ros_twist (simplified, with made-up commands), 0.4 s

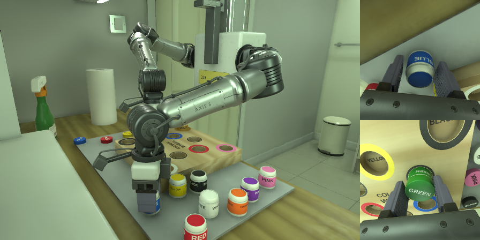R 498 149 90, 0 0 -100, 1 -100 0, 45. L 664 416 43, 0 0 -100, -61 -79 0, 54. Base. Camera 878 828 366, -56 -78 -29, -81 58 1

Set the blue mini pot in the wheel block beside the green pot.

right_twist: {linear: {x: 0.001, y: 0.001, z: 0.014}, angular: {x: 0.00, y: 0.00, z: 0.00}}
right_gripper: {position: 0.057}
left_twist: {linear: {x: 0.001, y: 0.000, z: -0.002}, angular: {x: 0.00, y: 0.00, z: 0.00}}
left_gripper: {position: 0.037}
cmd_vel: {linear: {x: 0.000, y: 0.000}, angular: {z: 0.000}}
